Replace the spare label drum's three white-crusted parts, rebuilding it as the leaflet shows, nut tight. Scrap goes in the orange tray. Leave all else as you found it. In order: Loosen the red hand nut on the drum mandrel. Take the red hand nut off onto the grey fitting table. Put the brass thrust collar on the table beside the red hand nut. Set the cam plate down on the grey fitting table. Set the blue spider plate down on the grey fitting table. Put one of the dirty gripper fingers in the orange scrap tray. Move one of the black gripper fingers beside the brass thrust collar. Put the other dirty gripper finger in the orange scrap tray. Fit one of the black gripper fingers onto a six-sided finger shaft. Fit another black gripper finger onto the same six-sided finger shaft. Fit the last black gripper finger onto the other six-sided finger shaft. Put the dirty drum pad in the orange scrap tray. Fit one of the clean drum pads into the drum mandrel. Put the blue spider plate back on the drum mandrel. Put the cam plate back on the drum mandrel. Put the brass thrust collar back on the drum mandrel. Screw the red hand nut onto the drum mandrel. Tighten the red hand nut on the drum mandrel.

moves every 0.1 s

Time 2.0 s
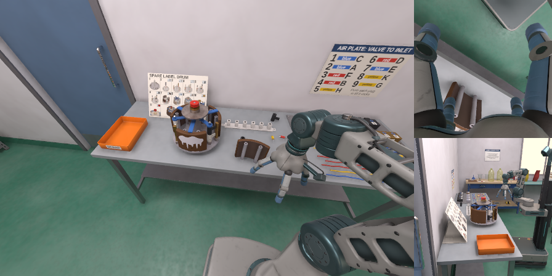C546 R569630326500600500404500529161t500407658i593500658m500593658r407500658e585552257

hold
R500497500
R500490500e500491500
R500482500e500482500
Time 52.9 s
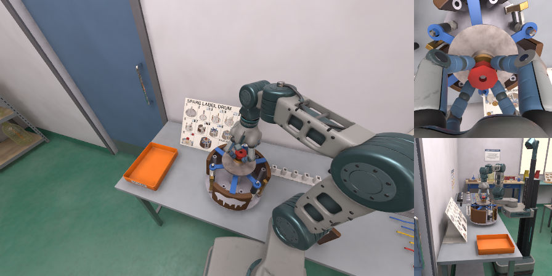C546 R535620347500600500468500595042t500470656i530500657m500530657r470500657e568551282

R500499500500445500500
R500499500500445500500
R500499500500444499500
R500499500500444499500
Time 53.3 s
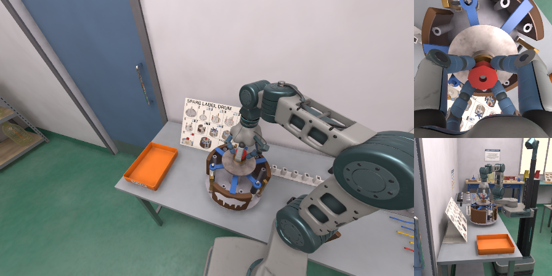C546 R535620347500600500405500531041t500470656i530500657m500530657r470500657e569551283

R500499500500445500500
R500499500500445500500
R500500500500445500500
R500500500500445500500
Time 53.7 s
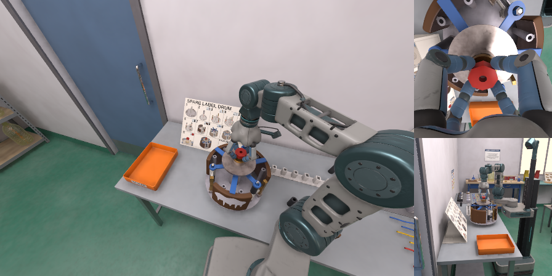C546 R535620347500600500409500460041t500470656i530500657m500530657r470500657e570551284

R500500500500444500500
R500500500500444500500
R500500500500445500500
R500499500501449500500
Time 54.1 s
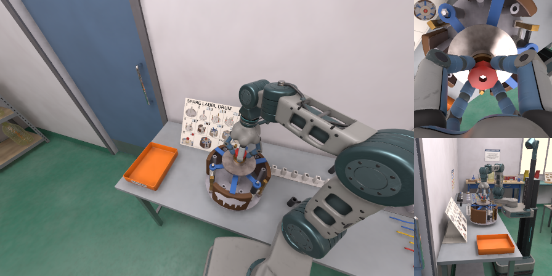C546 R535620347500600500469500405041t500470656i530500657m500530657r470500657e571551284

R500498500501468500500
R500497500500488500500
hold
hold
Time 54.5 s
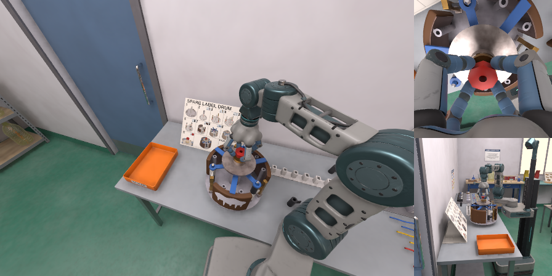C546 R535619347500600500508500400041t500470656i530500657m500530657r470500657e571551284

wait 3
R500501499
hold
R500500500
hold
hold
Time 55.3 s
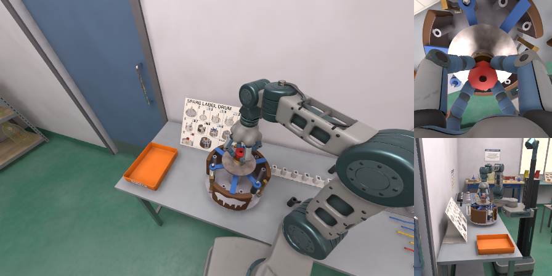C546 R535619347500600500507500400041t500470656i530500657m500530657r470500657e571551284

R500491500
R500482500
R502478500
R506479499
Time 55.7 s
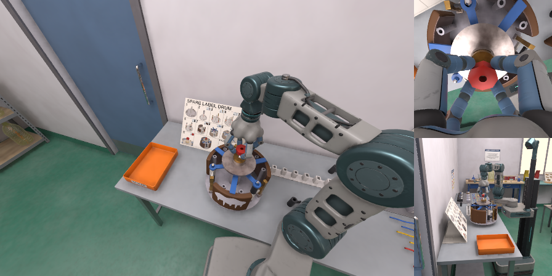C546 R535613347500600500507500400041t500470656i530500657m500530657r470500657e571551284

R513484498
R520491497500501500500
R523498497500504500500
R524503497500508500500t500518492i470499483m500469483r530499484
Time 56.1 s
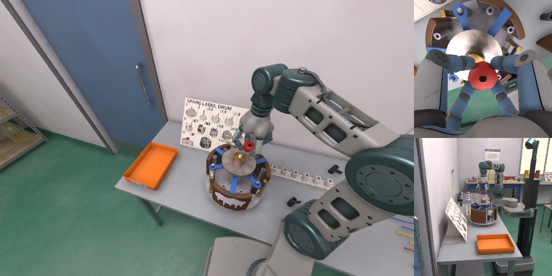C546 R543609346500600500505500400041t500470656i530500657m500530657r470500657e574551280

R531508496500513500500
R539512495500517500500e516500486
R544516494500518500500
R545520494500518500500
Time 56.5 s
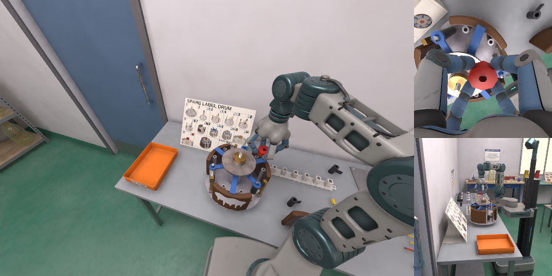C546 R556613344500600500485500401041t500470656i530500656m500530657r470500657e579551274

R543524495500518500500
R543526495500518500500i470499484r530499484
R543528494500519499500
R541531494500519499500
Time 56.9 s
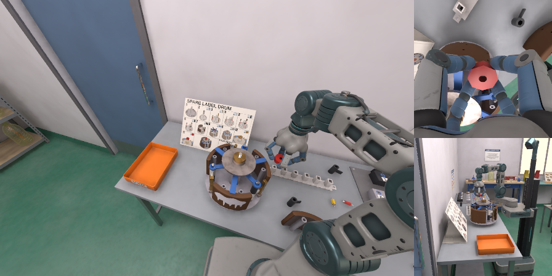C546 R577625341500600500455500410041t500470656i530500656m500530657r470500657e583551270

R539534495500518499500
R538537495500518500500
R535540495501518500500
R531543496501518499500i470499484r530499485
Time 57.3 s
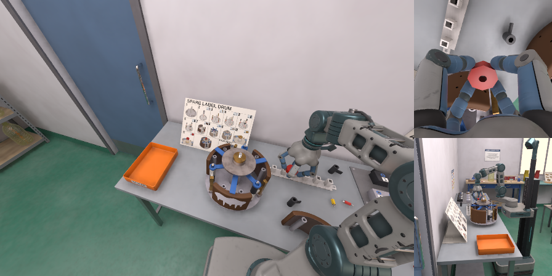C546 R592639339499600499435499424041t500470656i530500656m500530657r470500657e586551272

R526546497501518499500i470499484r530499485
R520549498500517499500i470499484r530499484
R513549498500514499500i470499484r530499484
R506548500501510499500t500517493i470499484r530499484
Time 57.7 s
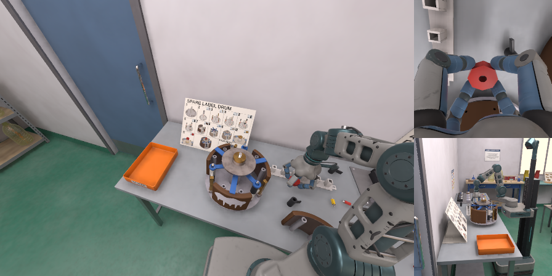C546 R602660337500600499418499443041t500470656i530500656m500530657r470500657e590554282

R501542500i470499484r530499484
R499535500501501500500i470499484r530499484
R499524501i470499484r530499484
R500515500i470499484r530499484
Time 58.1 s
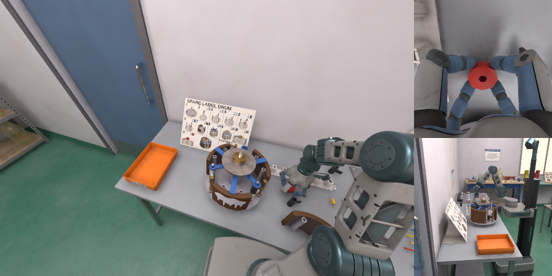C546 R603678337500600500414500448041t500470656i530500656m500530657r470500657e592558292

R500510500i470499484r530498484
R500509500t500513495i477499489m500476488r523499489
Rt500505498i492500497m500492497r508500497
Rt500499500i501500500m500501500r499500500
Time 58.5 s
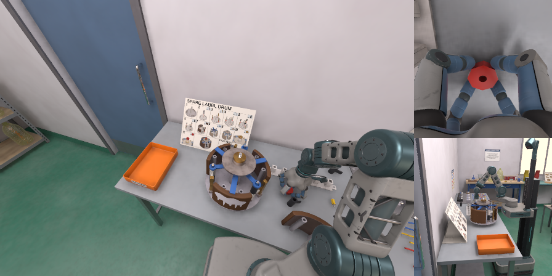C546 R603682337500600500414500448042t500469656i530500657m500531657r469500657e593559295

R499500500t500497500i503500500m500503500r497500500
Rt500495500i505500500m500505500r495500500
Rt500493500i507500500m500508500r493500500
Rt500494501m500508500
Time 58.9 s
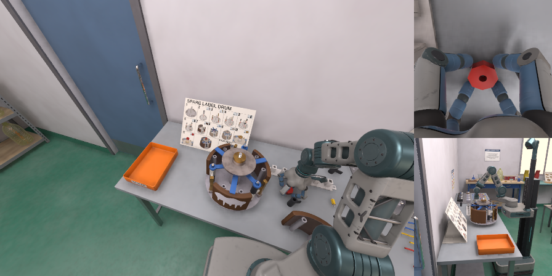C546 R603682337500600500414500448053t500464656i535500657m500535657r464500657e593559295

R500499500t500497501m500507500
R501491500m500505501
R500481500m500501500
R500468500m500498500
